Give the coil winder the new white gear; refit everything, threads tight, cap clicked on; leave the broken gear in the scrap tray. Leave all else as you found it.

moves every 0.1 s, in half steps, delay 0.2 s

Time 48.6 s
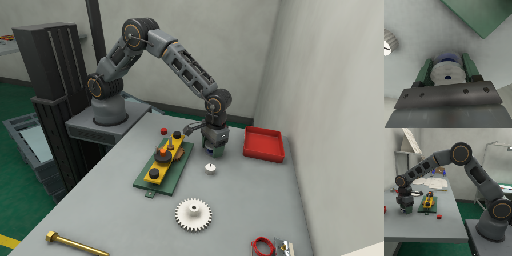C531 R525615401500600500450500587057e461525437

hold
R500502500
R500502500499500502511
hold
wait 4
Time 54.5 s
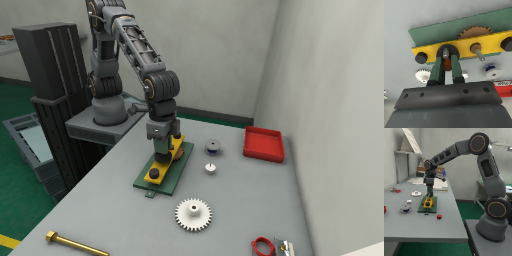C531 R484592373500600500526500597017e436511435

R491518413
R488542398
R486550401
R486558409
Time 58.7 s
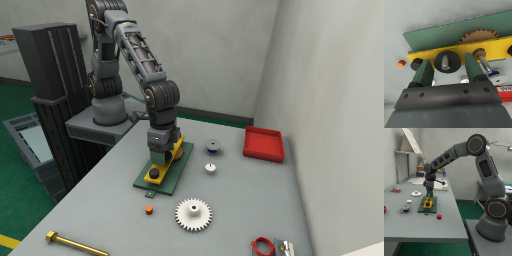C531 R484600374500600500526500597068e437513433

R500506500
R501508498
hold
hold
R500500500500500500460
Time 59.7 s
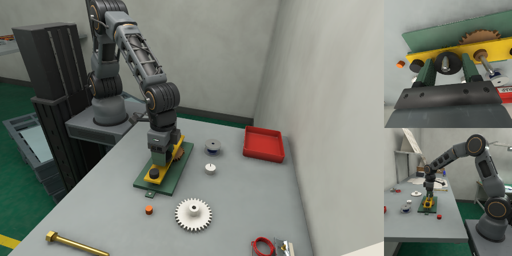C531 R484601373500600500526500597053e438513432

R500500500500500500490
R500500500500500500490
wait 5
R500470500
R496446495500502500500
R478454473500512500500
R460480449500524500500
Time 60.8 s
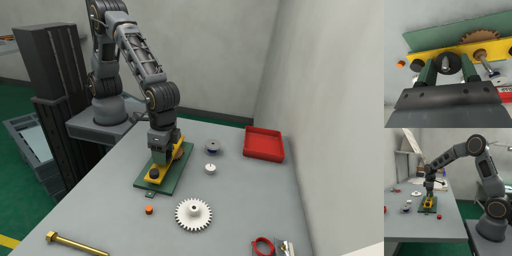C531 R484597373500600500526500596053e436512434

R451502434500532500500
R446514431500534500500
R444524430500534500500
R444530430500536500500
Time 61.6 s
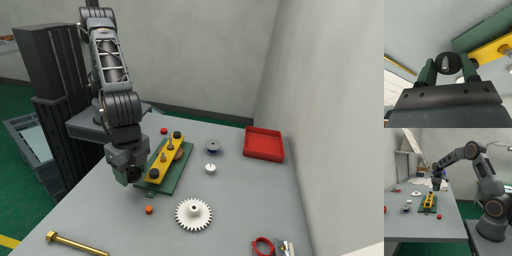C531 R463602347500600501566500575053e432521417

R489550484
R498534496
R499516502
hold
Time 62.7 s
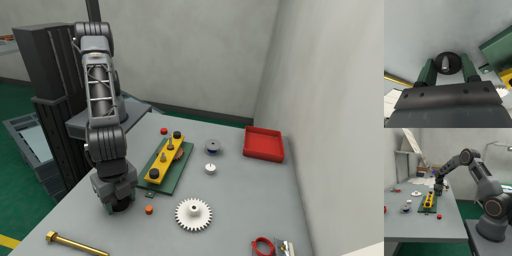C531 R458615341500600500573500568053e433527411

hold
hold
hold
R501462498
R503426502500502500478
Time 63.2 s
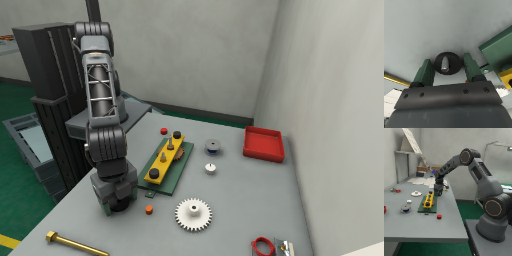C531 R458615341500600500573500568064e433526411

R524416519498510499500
R549432536500520500500
R568454549502528501500
R576476556500530500500
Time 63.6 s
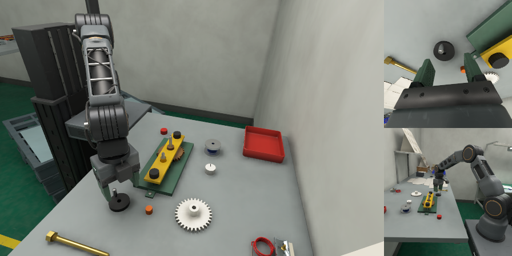C531 R463599345500600500578500562057e433521417

R569500552500528500500
R555518541500522500500
R531532523500512500500
R509534508
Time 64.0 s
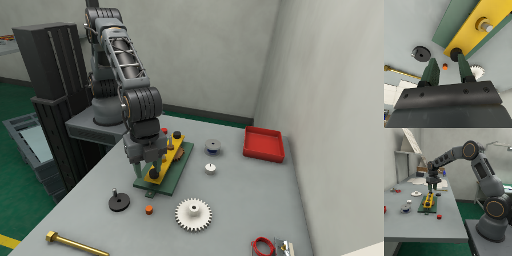C531 R478598356500600500589500545042e438518423

R499522502
R498506499
hold
hold
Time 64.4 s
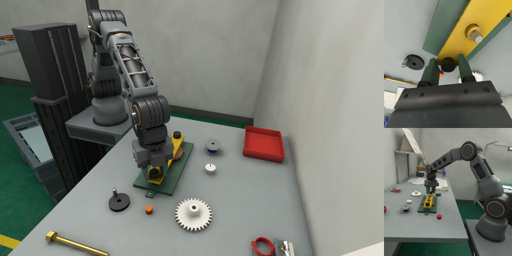C531 R479603357500600500590500544042e439519422

R500504500
R500506500500500500460
R500504500500500500460
R500502500500500500460
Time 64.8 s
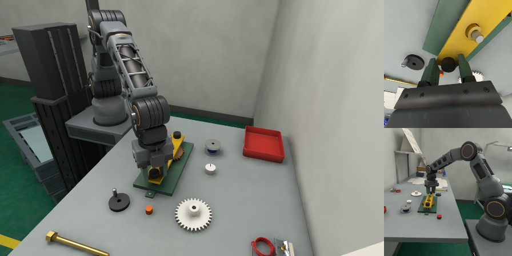C531 R479604357500600500590500544042e439520422

R500500500
R500500500500500500467
hold
R500500500500494500500
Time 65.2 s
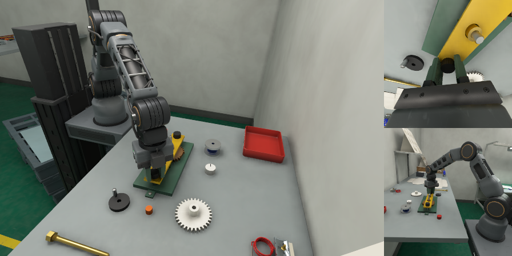C531 R479604357500600500590500544027e439520422

R500500500500458500500
R500498500500420500500
R500498500500404500500
R500498500502400501500
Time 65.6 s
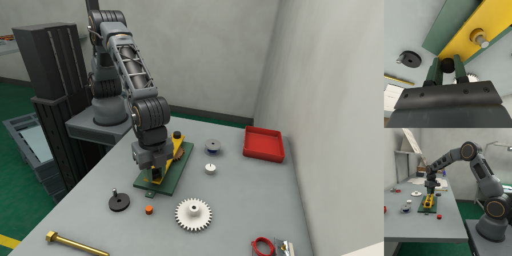C531 R479604357500600500578500562026e439520422

R500498500502400501500
R500498500503400499500
R500498500503402499500
R500498500503402499500
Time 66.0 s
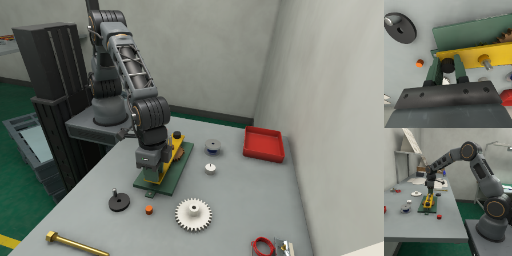C531 R479604357500600500505501600026e439520422

R500496500503400499500
R500496500503400499500
R500496500502400501500
R500496500502400501500
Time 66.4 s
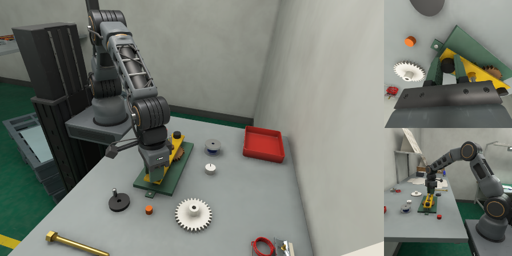C531 R479604357500600499435501576026e439520422

R500496500502402501500
R500496500502402501500
R500496500502400501500
R500496500502406501500
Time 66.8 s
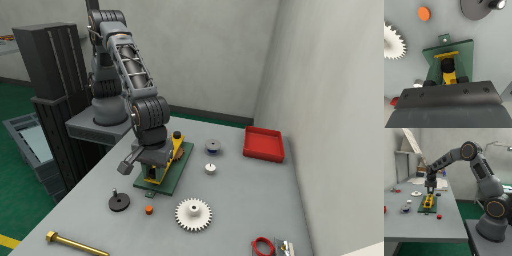C531 R479604357501600499402501521026e439519422

R500496500502442501500
hold
hold
R500496500501500503500
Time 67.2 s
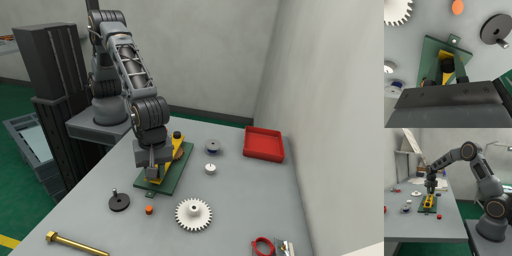C531 R479604357501600500405501467026e439520422

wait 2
R500496500499500502510
R500496500499500502507
hold
R499496502
R499500502502506501500
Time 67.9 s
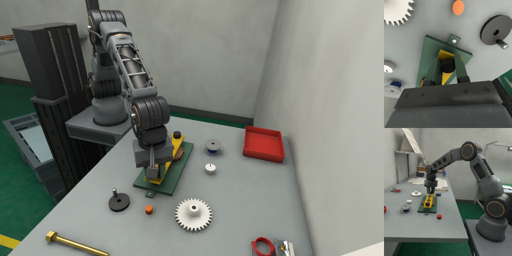C531 R479603356500600499405500467033e439519422

R500502500502542501500
R498502499500582500500
R500500500500600500500
R500500500499602502500
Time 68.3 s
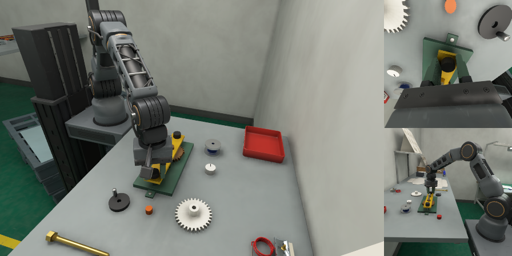C531 R479603356500600500400500499033e439520422

R500502500499602502500
R500502500500602500500
R500500500498602499500
R500500500499602502500
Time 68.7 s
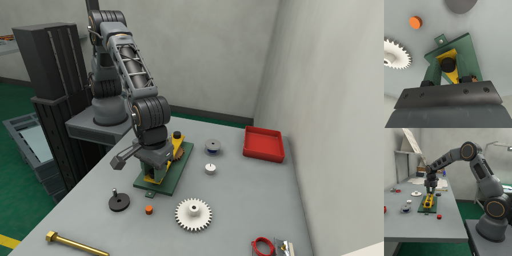C531 R479603357500600500428500569033e439520422

R500500500500602500500
R500500500500602500500
R500500500500602500500
R502500501499602502500
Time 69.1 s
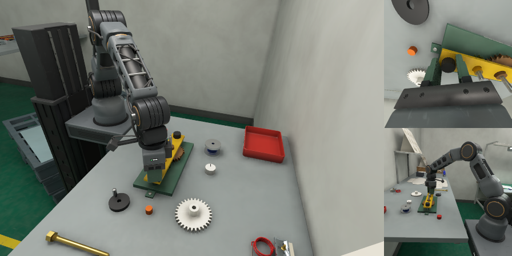C531 R479603356500600500487500599033e439520422

R500500500499602502500
R500500500500604500500
R500500500498604499500
R500500500498602499500
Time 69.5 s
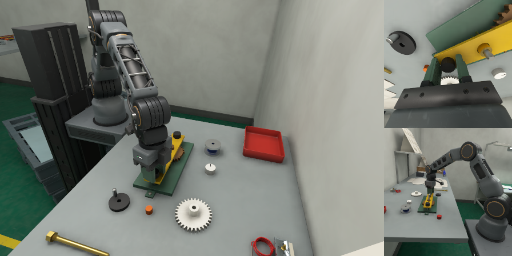C531 R479603357500600500568500573033e439520422

R500500500500602500500
R500500500500602500500
R500500500500602500500
R500500500500602500500
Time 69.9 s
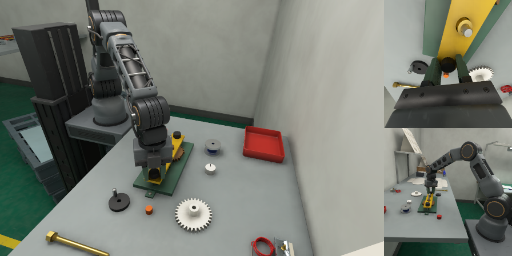C531 R479604356500600500600500504033e439520422

R500500500499602502500
R500500500499602502500
R500500500500602500500
R500500500498602499500
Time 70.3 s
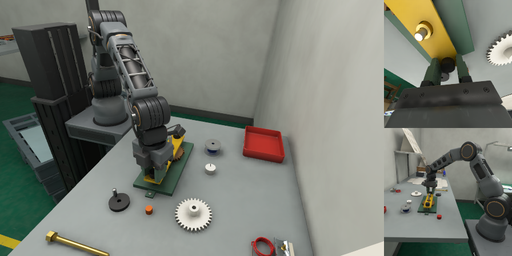C531 R479604357500600500574500433033e439520422

R500500500498602499500
R500500500500602500500
R500500500500604500500
R500500500499602502500
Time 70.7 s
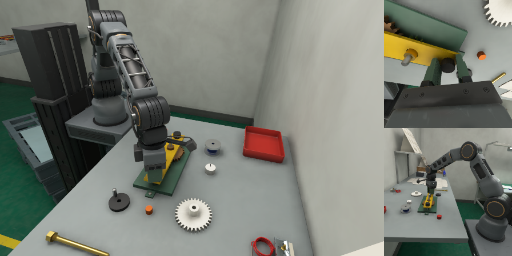C531 R479604356500600500505500400033e439520422

R500500500499602502500
R500500500500596500500
R500500500500560500500
hold
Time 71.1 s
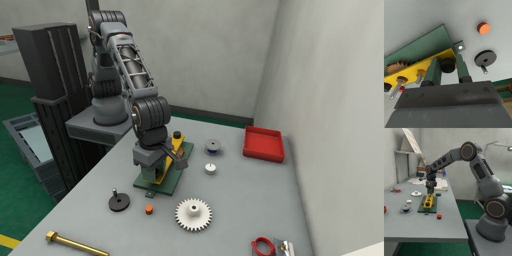C531 R479604356500600500441500419033e439520422

hold
R500500500500500500467
hold
hold
hold
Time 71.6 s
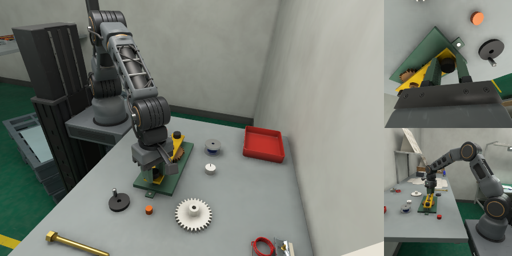C531 R479604356500600500428500430033e439520422

hold
hold
R500500500500492500500
R500500500500452500500
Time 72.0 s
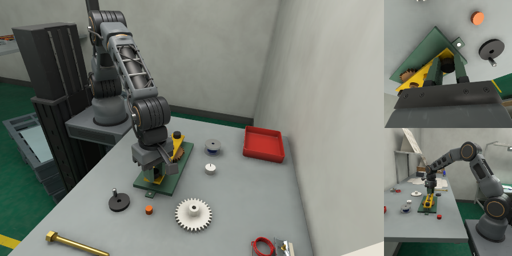C531 R479604357500600500428500430027e439520422

R500500500500412500500
R500500500500394500500
R500500500501392498500
R500500500501390498500
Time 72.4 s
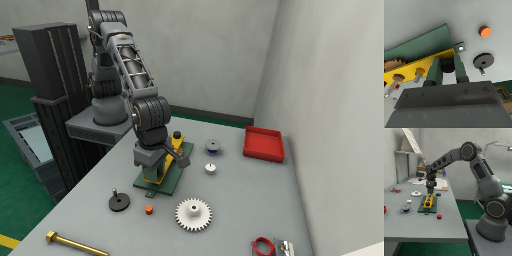C531 R479604357500600500476500403027e439520422

R500500500501390498500
R500498500503390499500
R498498499502390501500
R498498499502390501500
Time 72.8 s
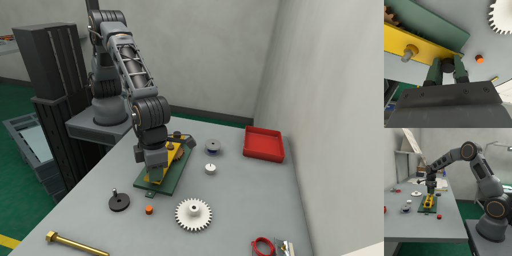C531 R479604357500600499555499417027e439520422

R498498499502390501500
R500498500502392501500
R500498500502390501500
R500498500502390501500
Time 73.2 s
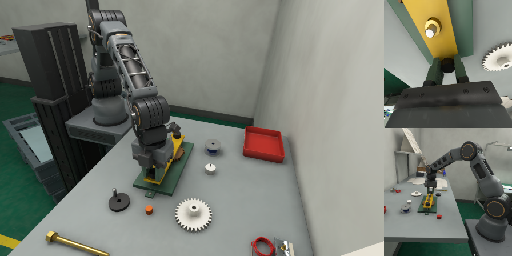C531 R479604357501600499599499485027e439519422

R500498500502390501500
R501498498502392501500
R501498498502390501500
R501498498500390500500
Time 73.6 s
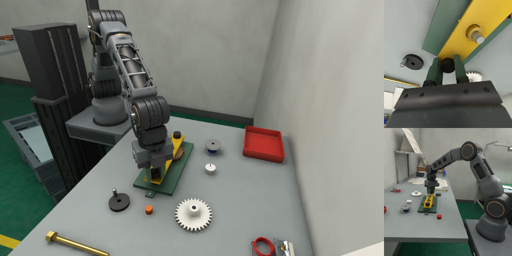C531 R479604357500600500578500563027e439520422

R501498498500390500500
R501498498500390500500
R500498500500390500500
R500496500501390498500
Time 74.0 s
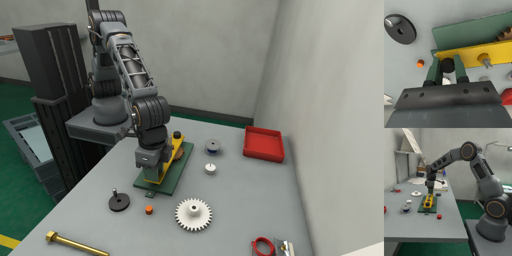C531 R479603357500600500505500600027e439520422

R500496500503390499500
R500496500502390501500
R500496500502390501500
R500496500502390501500
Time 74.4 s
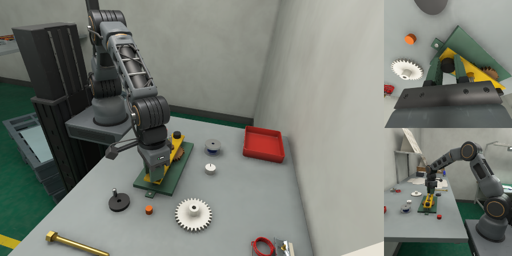C531 R479603357500600500430500571027e439520422

R500496500502390501500
R500496500502390501500
R500496500502398501500
R500496500502438501500
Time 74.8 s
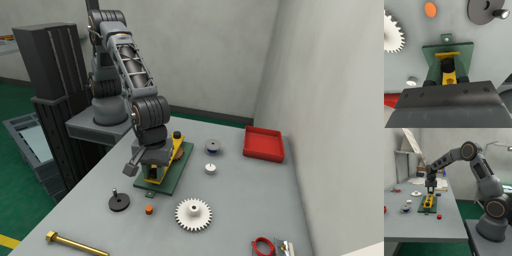C531 R479603357500600500400500495027e439520422

hold
R500496500500496500500
hold
hold
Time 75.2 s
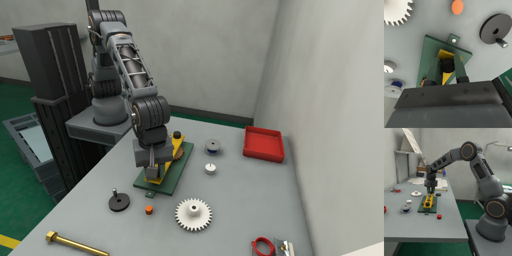C531 R479603357500600500405500468027e439520422

R500496500500500500510
R500496500500500500507
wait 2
R499500502500508500500
R500502500500546500500
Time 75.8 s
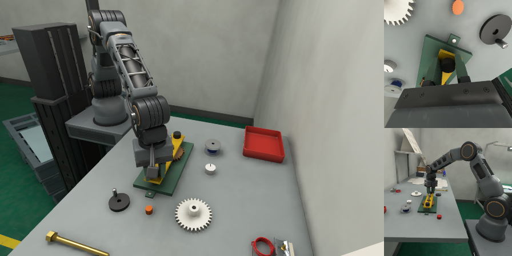C531 R479603356500600500405500468037e439519422

R500502500500588500500
R500500500499606502500
R500500500499608502500
R500500500500610500500
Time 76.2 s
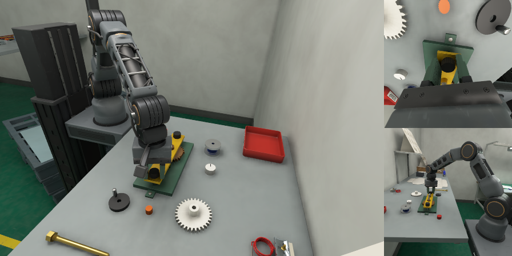C531 R479603356500600500401500512034e439520422

R500502500500610500500
R500500500500610500500
R500500500500610500500
R500500500500610500500
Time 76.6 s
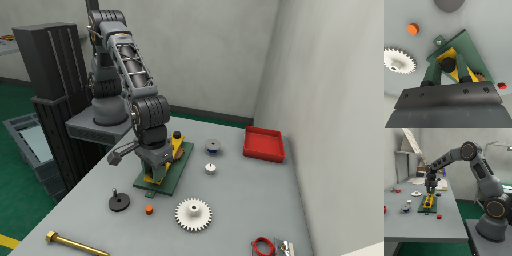C531 R479603356500600500442500581034e439520422

R500500500500608500500
R500500500499608502500
R500500500499610502500
R500500500500610500500
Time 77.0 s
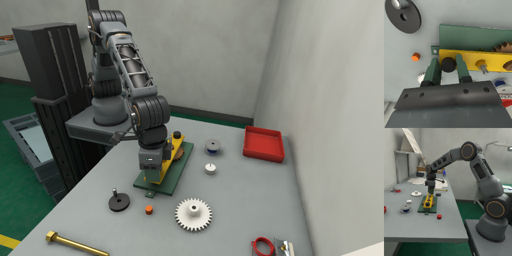C531 R479603356500600500521500598034e439520422

R500500500500608500500
R500500500500608500500
R502502501497610501500
R499502502499610502500
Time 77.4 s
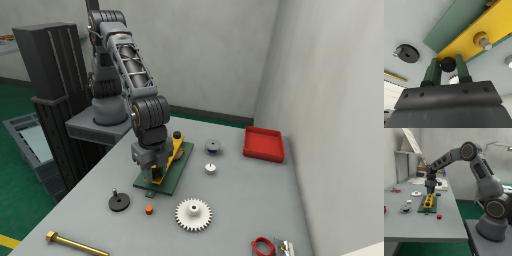C531 R479603356500600500587500550034e439520422

R499500502500610500500
R500500500498610499500
R500500500498608499500
R500500500500608500500
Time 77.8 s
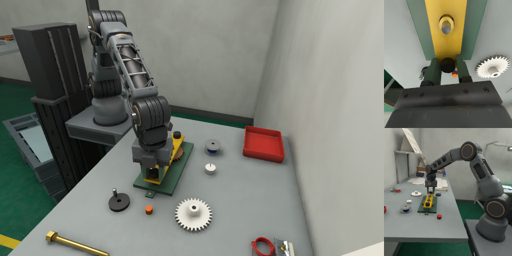C531 R479603357500600500595500469034e439520422

R500500500500610500500
R501500498499610502500
R500500500499608502500
R500500500500608500500
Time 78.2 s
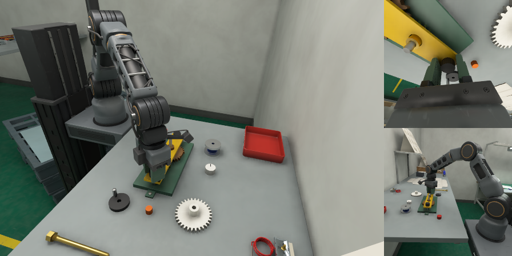C531 R479603357500600500550500414034e439520422

R500500500498608499500
R500500500498610499500
R500500500500602500500
R500500500500564500500
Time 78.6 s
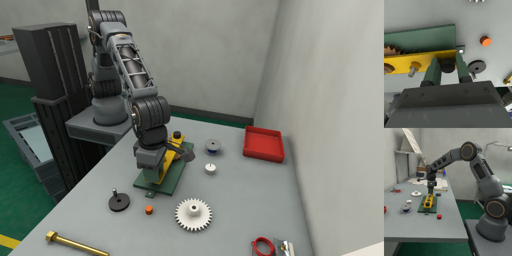C531 R479603356500600500461500408034e439520422

R500500500500522500500
hold
R500500500500500500466
hold
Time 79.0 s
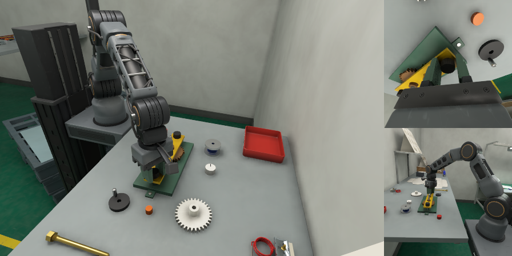C531 R479603357500600500429500430034e439520422

hold
hold
hold
hold
R500500500500492500500
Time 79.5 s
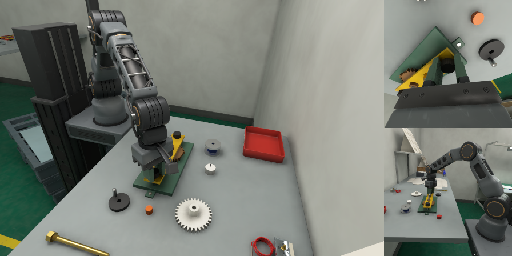C531 R479604357500600500429500430027e439520422

R500498500500454500500
R500498500500412500500
R500498500500394500500
R500498500500390500500
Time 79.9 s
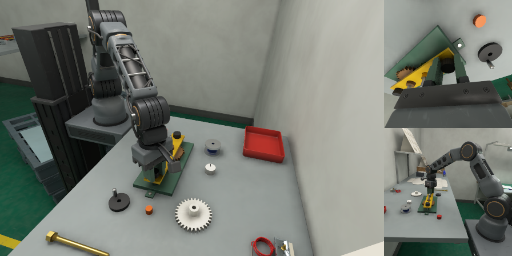C531 R479603357500600500448500415027e439520422

R500498500500390500500
R500498500500390500500
R500498500502392501500
R500498500502390501500
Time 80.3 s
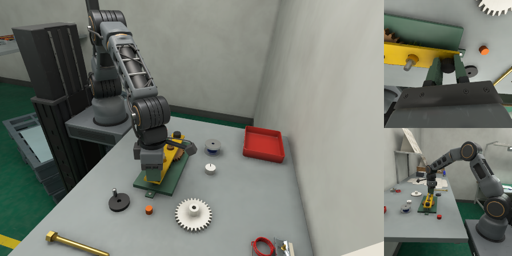C531 R479603357500600500528500404027e439520422

R500498500502390501500
R501498498502390501500
R501498498502390501500
R501498498502392501500
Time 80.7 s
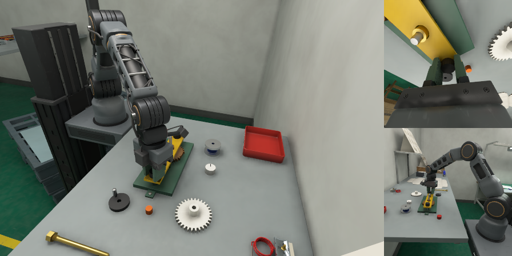C531 R479603357500600499590499456027e439519422

R501498498502390501500
R501496498502390501500
R501496498502392501500
R501496498500390500500
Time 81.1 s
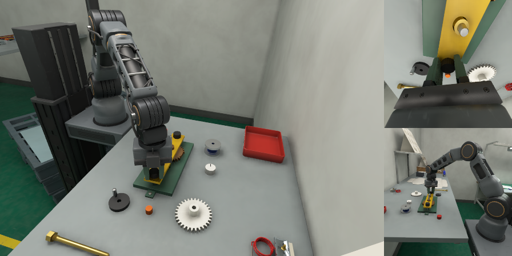C531 R479603357500600500593500537027e439520422

R501496498500390500500
R501496498500392500500
R501496498501390498500
R501496498501390498500
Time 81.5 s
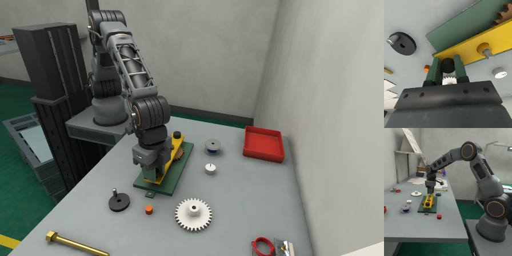C531 R479603357500600500535500594027e439520422

R501496498500392500500
R501496498502390501500
R501496498503390499500
R500496500503390499500
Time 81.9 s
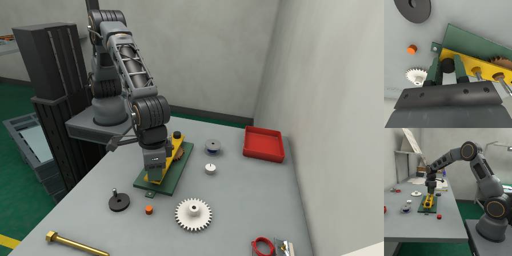C531 R479603357500600499455500589027e439520422

R500496500502390501500
R500496500502390501500
R500496500502392501500
R500496500500398500500
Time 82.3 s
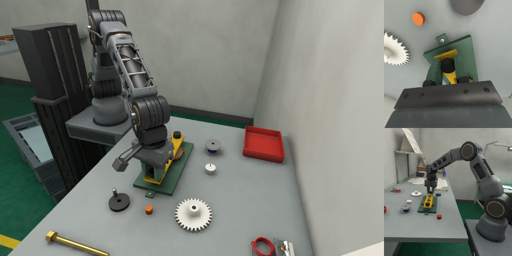C531 R479603357500600500403500526027e439520422

R500496500500436500500
hold
hold
hold
